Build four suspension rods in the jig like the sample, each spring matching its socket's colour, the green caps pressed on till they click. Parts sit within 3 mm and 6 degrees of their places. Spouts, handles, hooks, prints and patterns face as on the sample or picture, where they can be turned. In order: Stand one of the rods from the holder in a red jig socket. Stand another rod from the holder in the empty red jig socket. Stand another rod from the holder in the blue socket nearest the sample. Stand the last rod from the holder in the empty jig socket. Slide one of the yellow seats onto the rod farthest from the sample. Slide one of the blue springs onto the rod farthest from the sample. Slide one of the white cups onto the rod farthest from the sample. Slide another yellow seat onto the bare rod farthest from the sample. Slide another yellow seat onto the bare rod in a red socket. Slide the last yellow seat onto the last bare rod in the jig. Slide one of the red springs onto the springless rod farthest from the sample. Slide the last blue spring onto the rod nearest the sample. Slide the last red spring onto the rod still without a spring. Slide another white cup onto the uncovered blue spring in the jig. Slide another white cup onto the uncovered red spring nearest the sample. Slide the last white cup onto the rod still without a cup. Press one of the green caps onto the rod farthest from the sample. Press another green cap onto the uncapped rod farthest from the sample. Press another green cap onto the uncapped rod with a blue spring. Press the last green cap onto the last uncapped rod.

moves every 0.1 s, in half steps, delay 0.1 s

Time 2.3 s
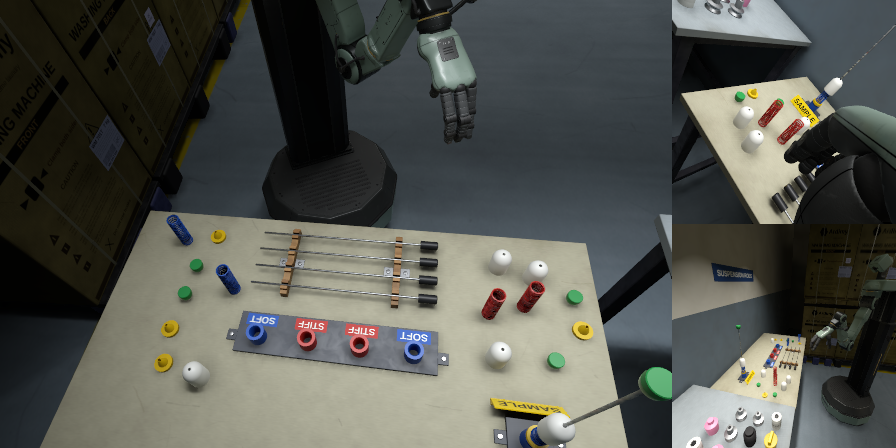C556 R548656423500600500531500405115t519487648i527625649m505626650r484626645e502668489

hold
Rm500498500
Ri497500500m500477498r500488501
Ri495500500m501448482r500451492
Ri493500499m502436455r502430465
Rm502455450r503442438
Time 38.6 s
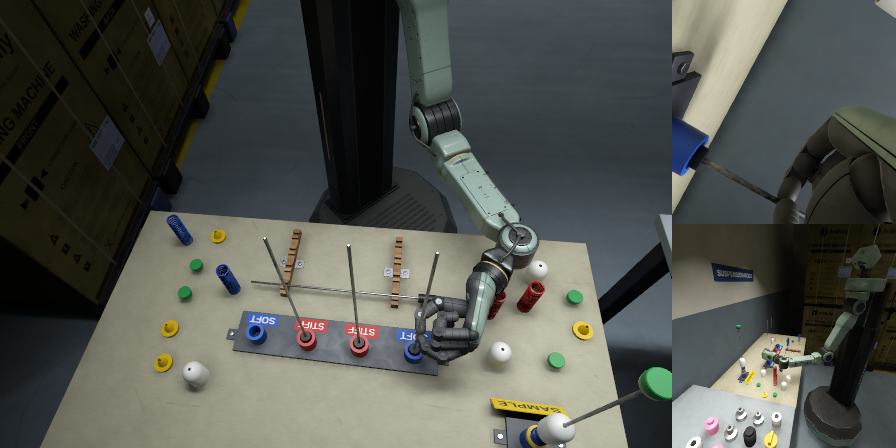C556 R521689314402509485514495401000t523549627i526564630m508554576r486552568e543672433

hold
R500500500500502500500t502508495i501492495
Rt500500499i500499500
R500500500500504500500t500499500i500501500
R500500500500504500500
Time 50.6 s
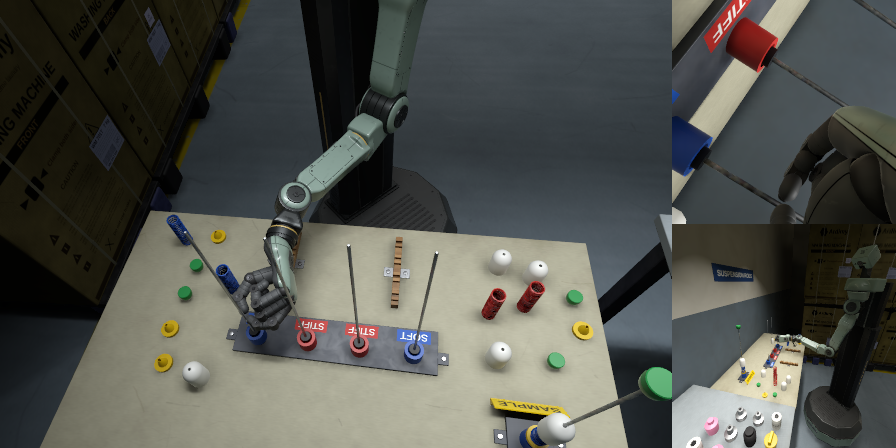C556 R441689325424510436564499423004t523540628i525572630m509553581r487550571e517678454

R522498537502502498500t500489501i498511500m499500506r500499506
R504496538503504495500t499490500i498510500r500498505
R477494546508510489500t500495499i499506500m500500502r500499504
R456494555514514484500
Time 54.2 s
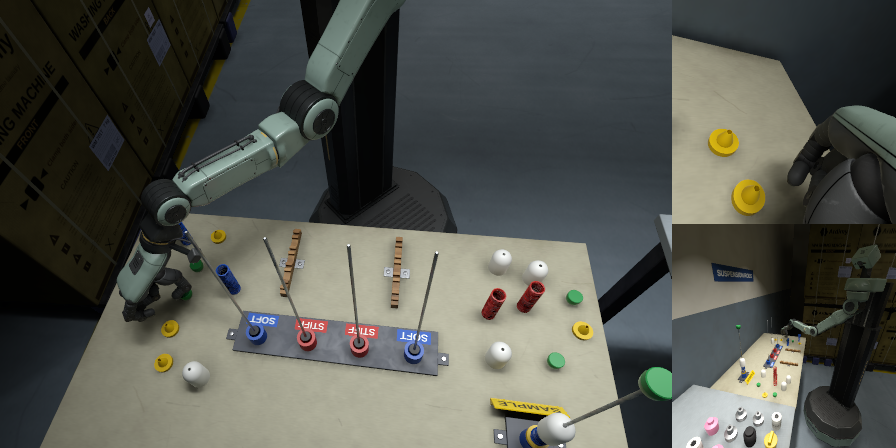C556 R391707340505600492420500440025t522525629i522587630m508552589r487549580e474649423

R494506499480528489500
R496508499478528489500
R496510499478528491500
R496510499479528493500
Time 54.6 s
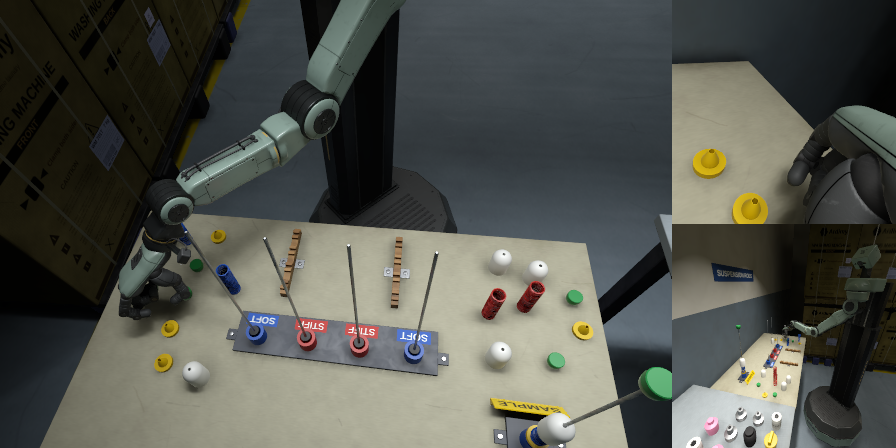C556 R390709339512595472408500462025t522525629i522587630m508552589r487549580e476652426

R500510498477526494500
R502514498477526496500
R501516496483520497500
R503518491490514498500
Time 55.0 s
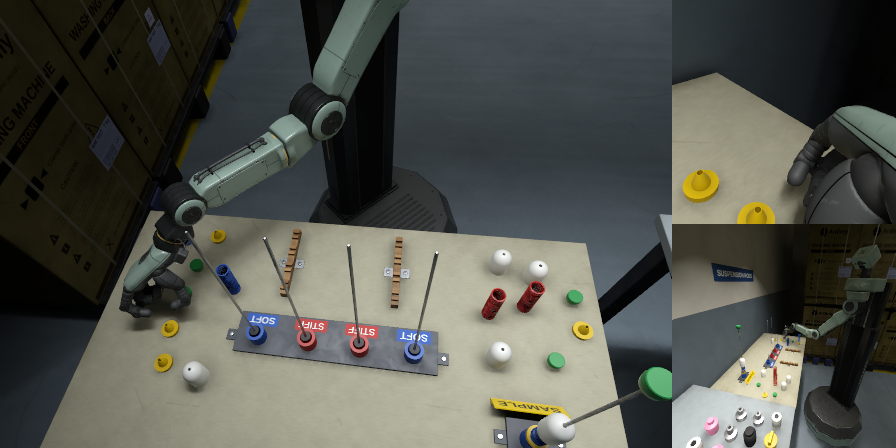C556 R389712338508589454402500481025t522525629i522587630m508552589r487549580e479656428

R501512494494508499500
hold
hold
hold
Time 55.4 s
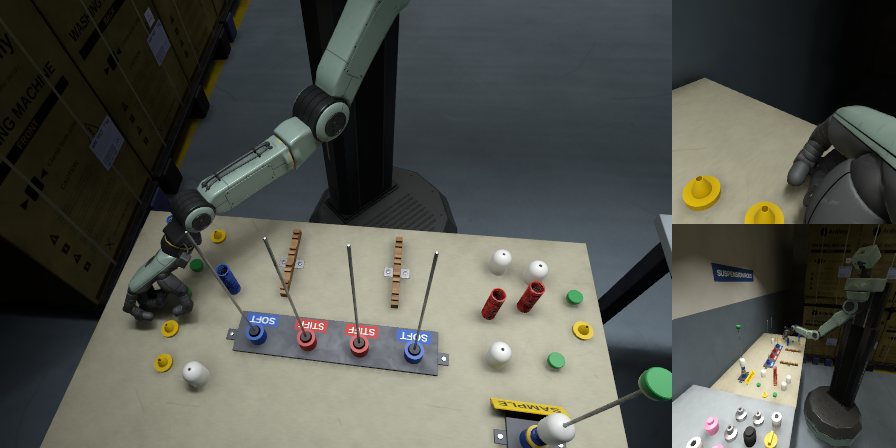C556 R389713336507587451401500486025t522525629i522587630m508552589r487549580e480657428

R502518488
R504536477
R504538475
R503532479
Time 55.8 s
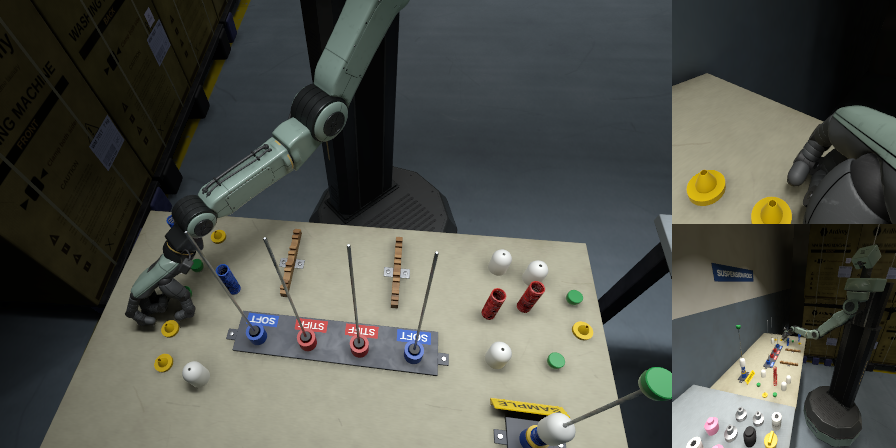C556 R390719333507587451401500486025t522525629i522587630m508552589r487549580e478653425

R502516490
R502504498
hold
hold
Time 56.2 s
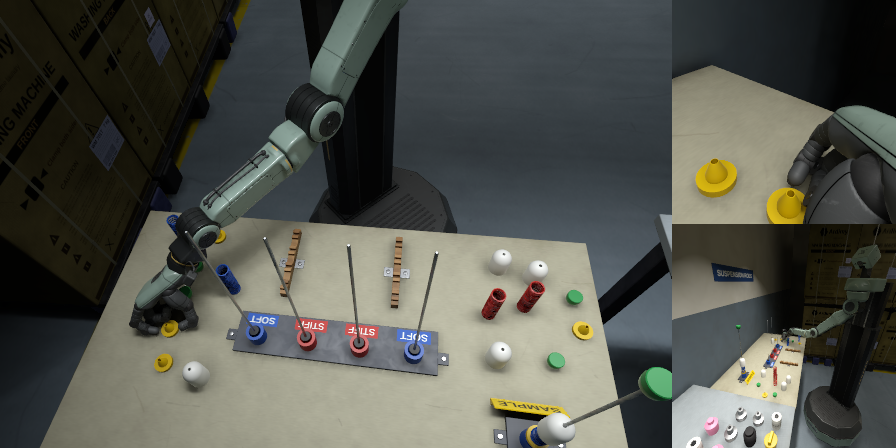C556 R390722331507587451401500486025t522525629i522587630m508552589r487549580e477652423

Rt500503500i500497500
Rt500505500i501495500
hold
Rt500503500i501495500
Ri500495500
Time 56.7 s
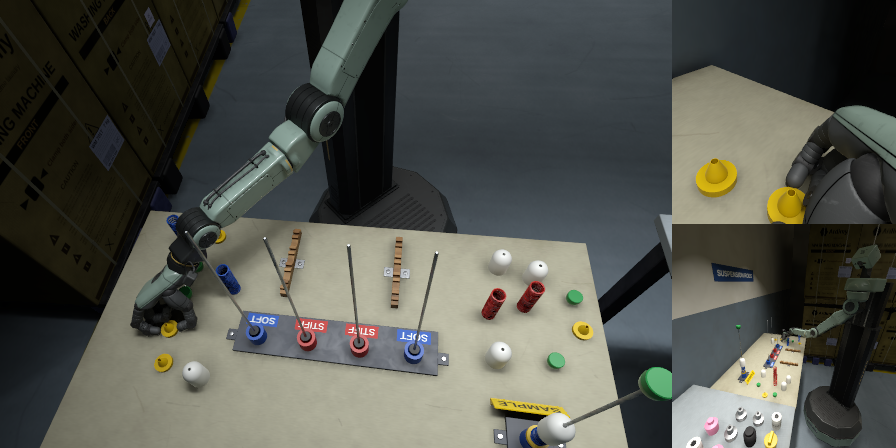C556 R390722331507587451401500486019t523529629i523583630m508552589r487549580e477652423

Rt500502499i500496499m500500499r500500499
Rt500508497i501492496m500500496r500500496
Rt501513495i502488494
R502488500m500500496r500500496
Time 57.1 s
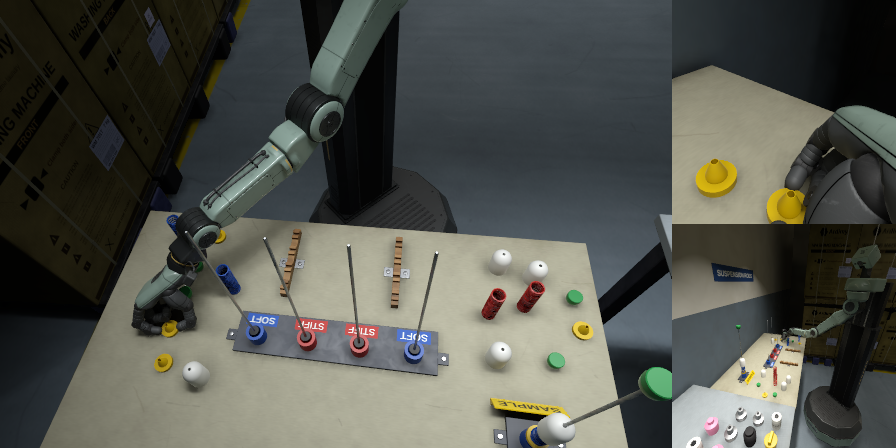C556 R390722331507587451401500486018t523530629i523581630m508552587r487549577e477652423

R504466499500498500500t501514495i502487495m500500496r500500497
R510442500500492500500t500509497i501491497m500500496r500500497
R521422503500484500500m500500496r500501497
R529410502500480500500t500512496i502488496m500500496r500501497
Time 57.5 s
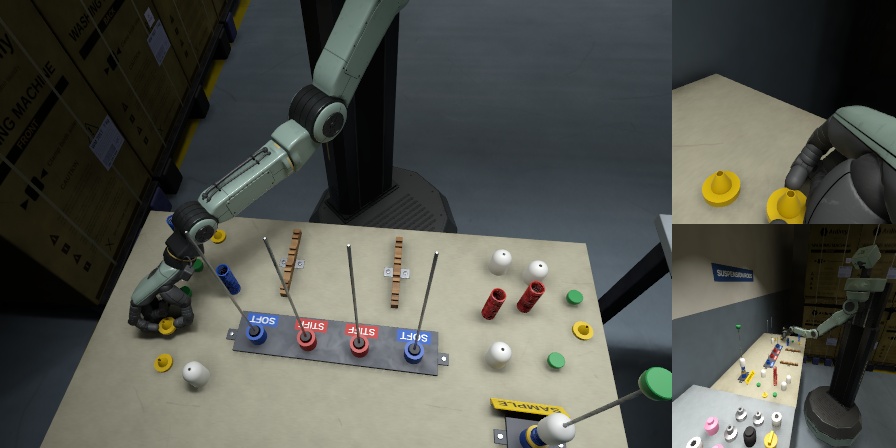C556 R392712331509587451402500482017t523530629i523581630m508552582r487549573e480656426

R535404501500476500500t501514494i503486494m500500496r500501497
R536400498500472498500t501516494i503484493r500501497
R536400500500470498500t501518493i503482492m500501498
R536398500500468498500t501520492i503481491r500501498
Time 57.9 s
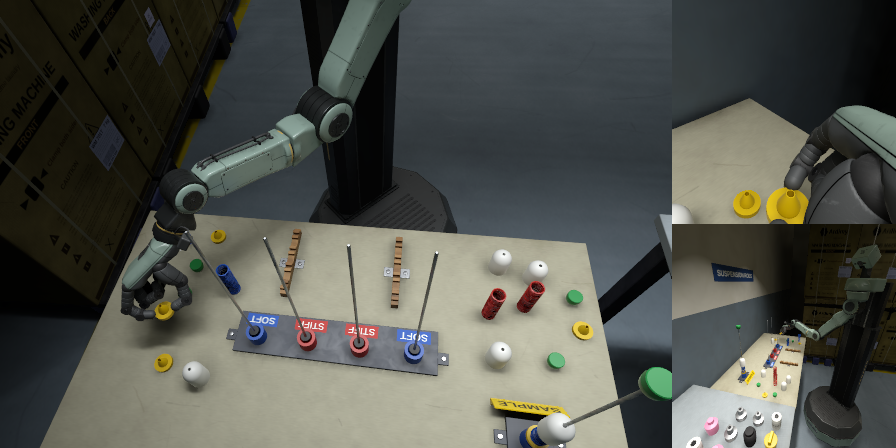C556 R400691331517587453407499464017t523530629i523581631m508552577r487550569e481657428

R538398498500464498500m500501499r500501499
R538396498500466498500
R536398500500472498500
R538398500500476498500
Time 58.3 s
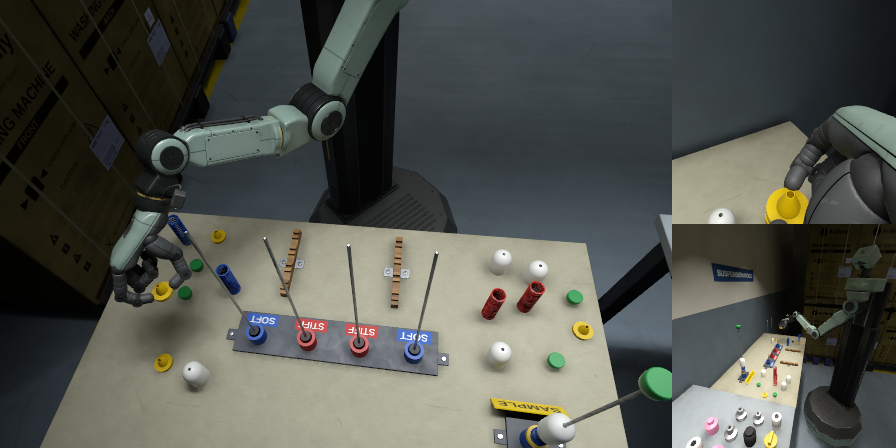C556 R409668332528587459418499443018t523530629i523580631m508554576r487551568e476653426

R538396500500480498500
R538398500502482498500
R540398500502484500500
R540398500500484500500
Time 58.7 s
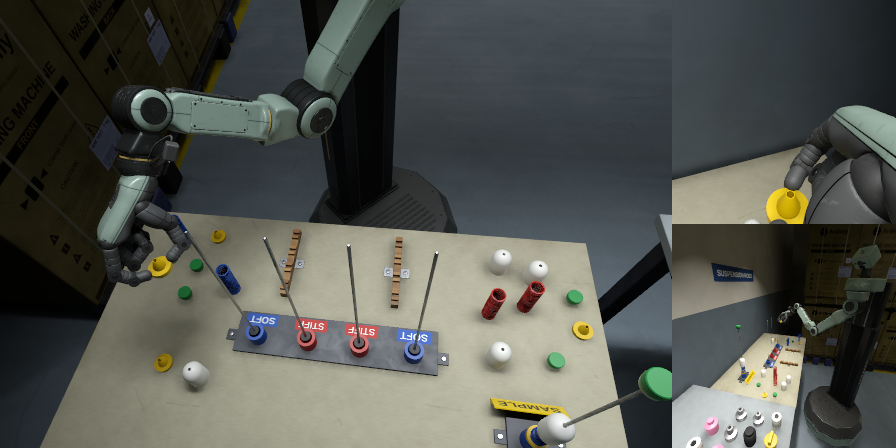C556 R418646332533587463427500432018t523530629i523580631m508554576r487551568e472646421

R540398500500484498500
R540398500500484498500
R542398497500486498500
R540410496502486498500
